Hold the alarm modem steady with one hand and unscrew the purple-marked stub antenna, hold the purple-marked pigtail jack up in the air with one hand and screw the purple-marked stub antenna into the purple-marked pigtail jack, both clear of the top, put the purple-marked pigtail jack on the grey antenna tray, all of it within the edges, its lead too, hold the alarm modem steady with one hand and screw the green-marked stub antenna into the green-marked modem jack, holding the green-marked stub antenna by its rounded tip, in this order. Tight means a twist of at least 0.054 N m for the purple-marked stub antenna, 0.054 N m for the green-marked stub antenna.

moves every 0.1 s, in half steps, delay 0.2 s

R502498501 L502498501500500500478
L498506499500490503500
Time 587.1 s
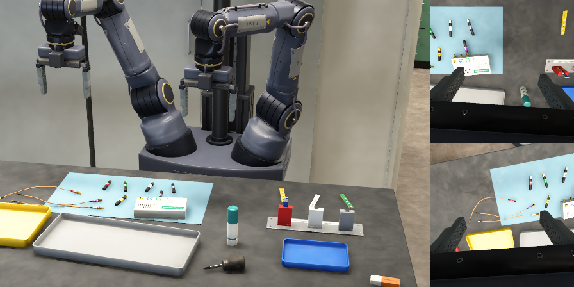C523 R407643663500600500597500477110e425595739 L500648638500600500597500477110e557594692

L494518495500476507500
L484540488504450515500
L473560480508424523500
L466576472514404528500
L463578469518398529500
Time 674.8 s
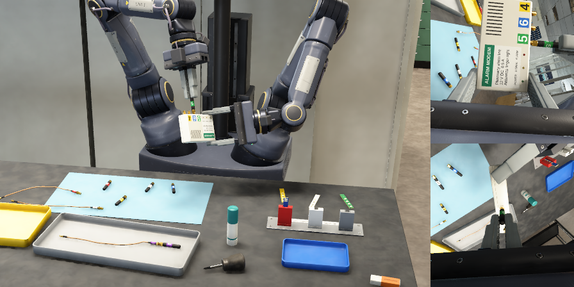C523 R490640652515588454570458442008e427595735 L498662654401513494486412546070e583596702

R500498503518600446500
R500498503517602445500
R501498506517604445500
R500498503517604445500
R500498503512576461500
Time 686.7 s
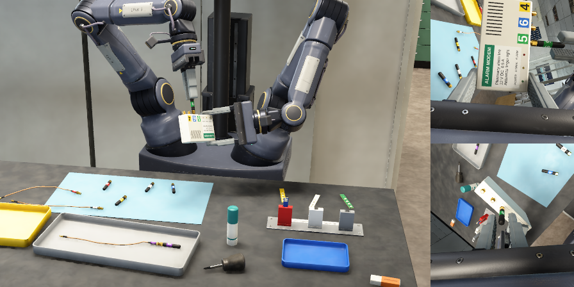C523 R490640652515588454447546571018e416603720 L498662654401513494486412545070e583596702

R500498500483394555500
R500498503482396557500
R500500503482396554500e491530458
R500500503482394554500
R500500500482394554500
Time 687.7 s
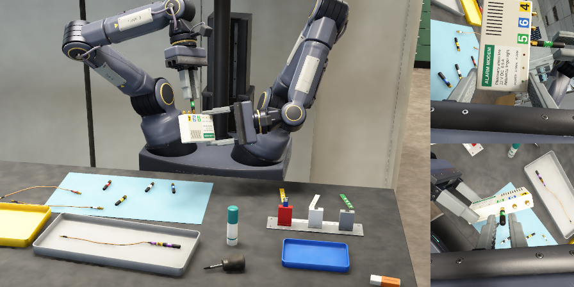C523 R490640651515588454435474429018e412616702 L498662654401513494486412545070e583596702

R500500503500500500482
hold
hold
hold
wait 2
R500498503501510496500
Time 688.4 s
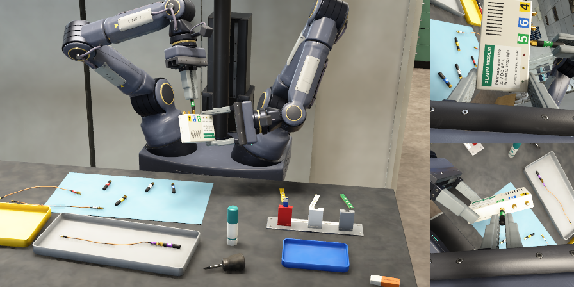C523 R490641652515588454435474429008e412616702 L498662654401513494486412545070e583596702

R500498503508546476500
R500498503514582458500
R500498503516598449500
R500498503517600448500e505476534
R500500503518602446500
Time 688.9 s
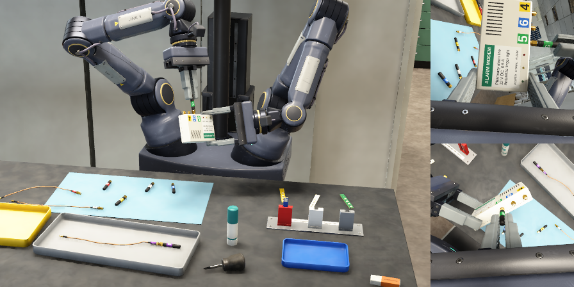C523 R490641652515588454408495460007e413612708 L498662654401513494486412545070e583596702

R499500502518602446500
R500498503517604445500e511474538
R499498504517602448500
R500498503518602446500
R500498503518602446500
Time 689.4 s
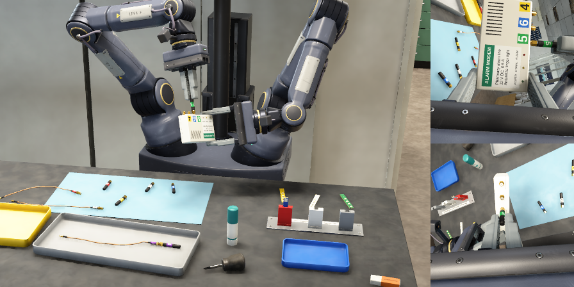C523 R490641651515588454424540551007e415605717 L498662654401513494486412545070e583596702

R500498503518602446500e516480532
R499498504518602446500
R499500504517600448500
R499500504517602448500e515486524
R500498503518604446500
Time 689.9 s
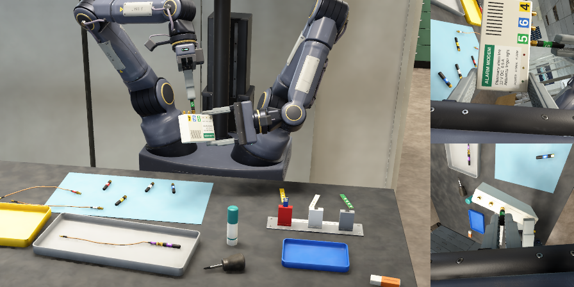C523 R490641652515588455518543589007e420599727 L498662654401513494486412546070e583596702

R500500503518602446500
R500498503518602446500
R499498504518602446500
R500498503517600448500
R502500504517600448500e507496508
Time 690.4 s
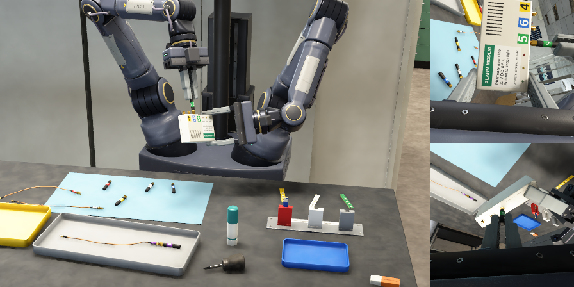C523 R490641652515588454594501533007e424596732 L498662654401513494486412546070e583596702

R502500504518602446500
R500500503518604446500
R500498503518602446500
R502498504517600445500
R502498504515600446500
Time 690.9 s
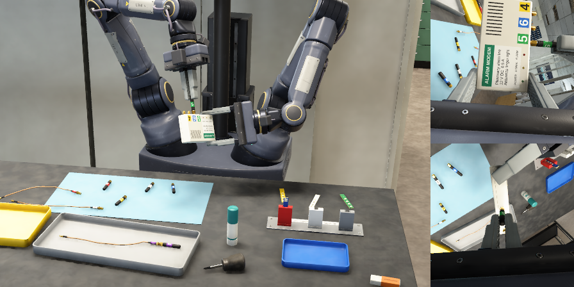C523 R490641652514588454571459443007e427595734 L498662654401513494486412546070e583596702

R502498504517600448500
R500498503517602445500
R500498503516594449500
R500498503510558467500
R500498503504522488500
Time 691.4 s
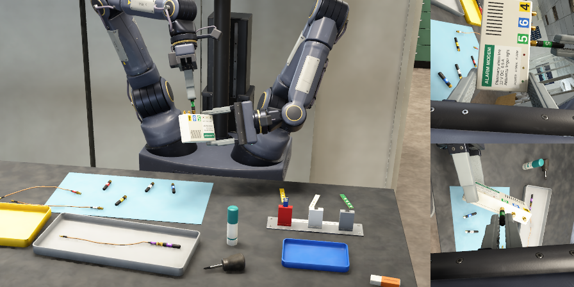C523 R490641652515588454476458412008e429594736 L498662654401513495486412546070e583596702

hold
hold
R499500502500500500515
hold
hold
R499498504
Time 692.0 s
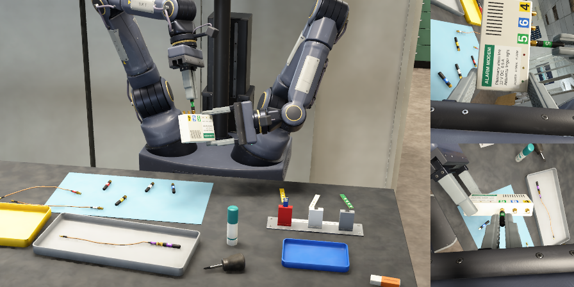C523 R490641651515588454458464417007e429594736 L498662654401513494486412546070e583596702

hold
R500498503
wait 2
R496480512
R493462522500500500540 L499500502498500499500
R491446528499500502540 L495506496492502494500
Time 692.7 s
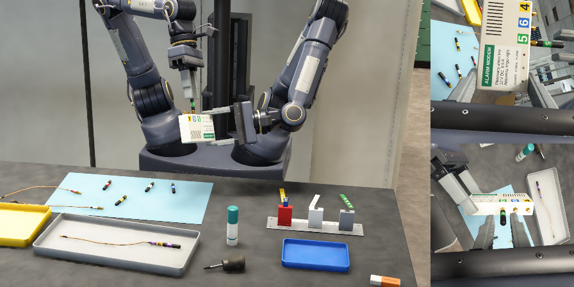C523 R490640652515588455458464417022e429594737 L498662654401513494486412545070e583596702

R491438528499500502540 L490514487482504487500
R492424531500500500540 L482532471470510473500
R490420533500500500540 L474550458457516460500
R491432528500500500540 L470560447447522450500
R494456518500500500540 L469562442444528448500
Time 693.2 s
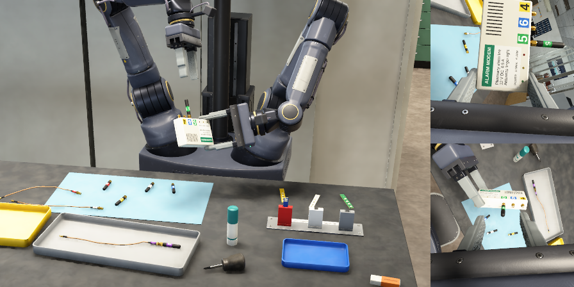C523 R488624659515588454458464417062e429593743 L495668649404527496476423560070e581597697

R497480510500500500532 L469564439445536446500
R499494504 L470564440449540449500
L470564440453546449500
L473566442457548450500
L481566453469542459500
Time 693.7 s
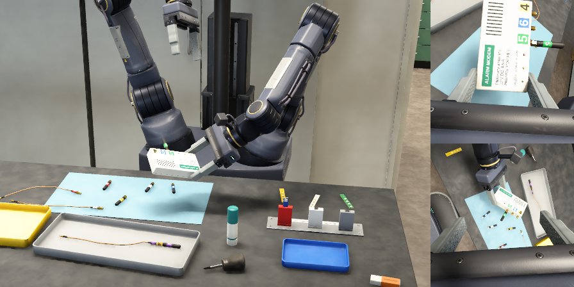C523 R487616662515587454458463417110e429593743 L487685633427568501477475594070e568601681

L485564466477532470500
L492558481486520482500
L498544493493508492500
L503528500498502499500
L502516501
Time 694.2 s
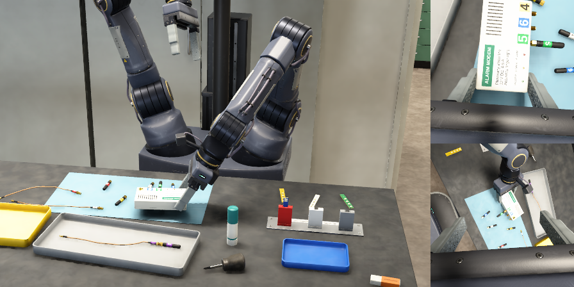C523 R487616662515587454458463417110e429593743 L482702623450587502503500600070e553606671

L500506503
hold
hold
hold
L500498503500500500522
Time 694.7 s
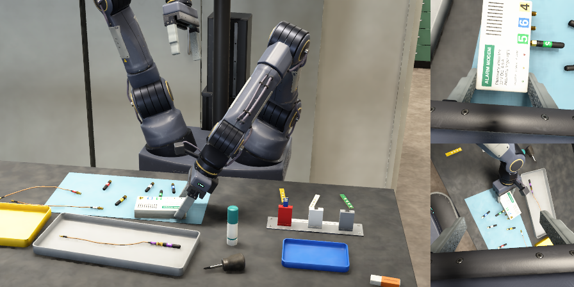C523 R487616662515587454458463417110e429593743 L482706623450587502504500600070e552607669

hold
hold
hold
hold
hold
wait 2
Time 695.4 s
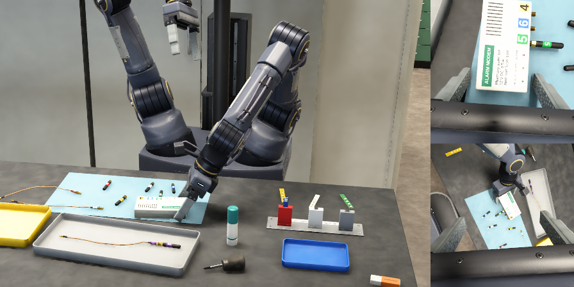C523 R487616662515587454458463417110e429593743 L482706623450587502504500600092e552607669

L500488500500500500518
L500472500
L502448501
L500428503
L499418502
L500420503
L502440501
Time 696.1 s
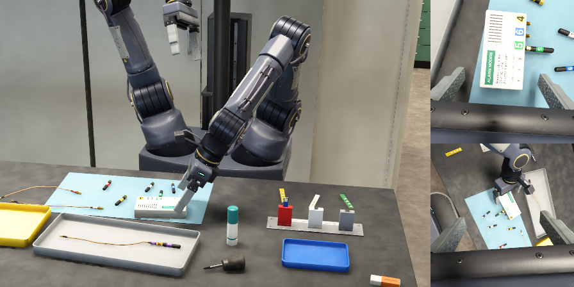C523 R487616662515587454458463417110e429593743 L482694623450587502504500600110e554603676

L502462501
L499482502
hold
hold
hold
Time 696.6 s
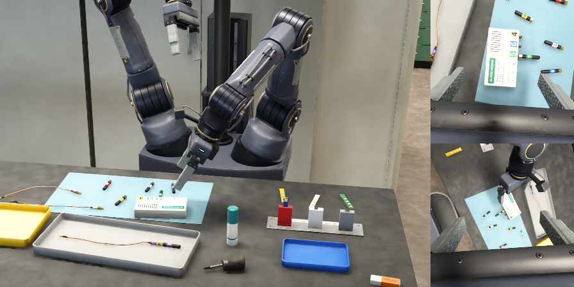C523 R487616662515587454458463417110e429593743 L482682623450587502504500600110e555600679

hold
hold
hold
hold
hold
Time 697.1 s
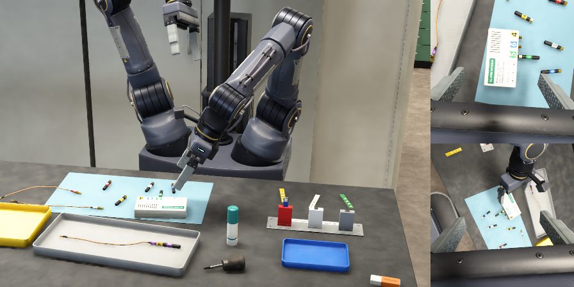C523 R487616662515587454458463417110e429593743 L482682623450587502504500600110e555600679

hold
hold
hold
hold
hold
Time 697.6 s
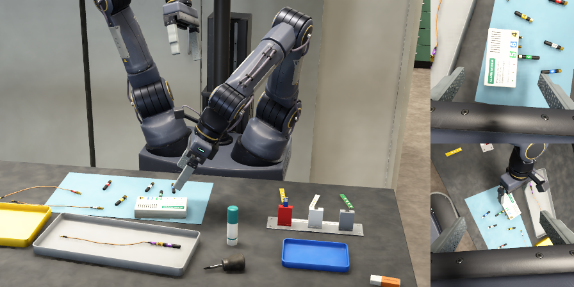C523 R487616662515587454458463417110e429593743 L482682623450587502504500600110e555600679

done
